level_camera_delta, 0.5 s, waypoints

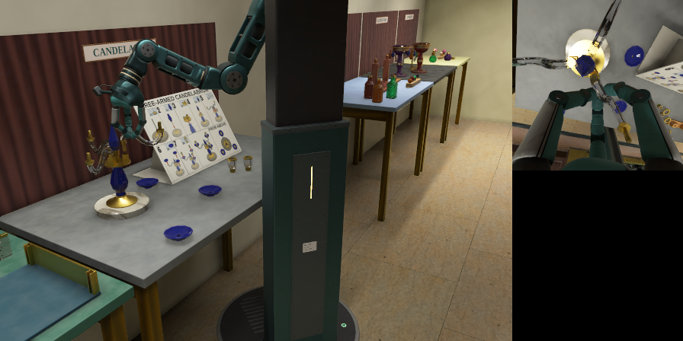R -379 348 1270, -7 99 9, 65 -3 76, 8, tips 0 -9 149, 17 10 153, -7 4 152. Base. Camera 587, -1 35 94, 100 2 0

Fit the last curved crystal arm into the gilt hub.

R502513500496500501503t501509495i465484475m531492478 B500500500
